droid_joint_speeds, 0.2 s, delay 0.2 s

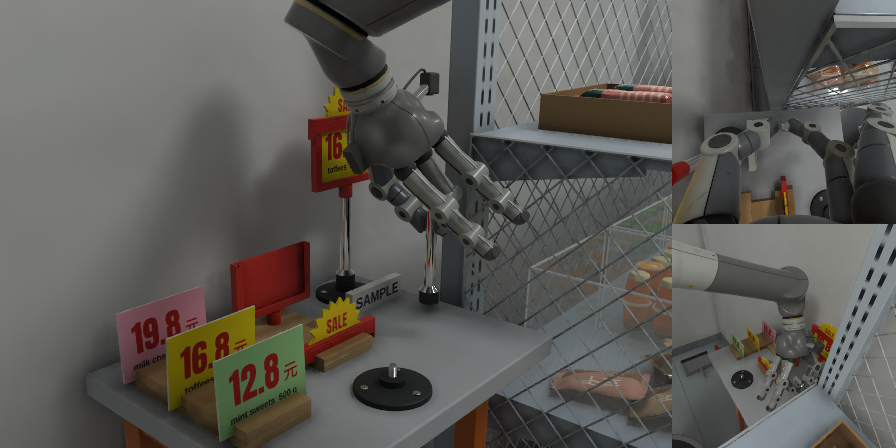R joints 2 24 -15 85 -52 90 157, 568 -264 121, -18 -47 -86, -97 24 7, 7, tips 0 -17 175, 30 111 168, 0 13 177, -30 111 168. Torso joints 521. Base. Camera 167 504 363, 55 -78 -28, -82 -58 0

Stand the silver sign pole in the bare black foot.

[-0.22, -0.67, 0.21, 0.76, -0.05, -0.56, -0.29, 1.00, 0.000, 0.000, 0.000, 0.000, -0.011, 0.008, 0.000, 0.000, 0.000, 0.000, 0.000, 0.000, 0.000, 0.000, 0.000, 0.00]
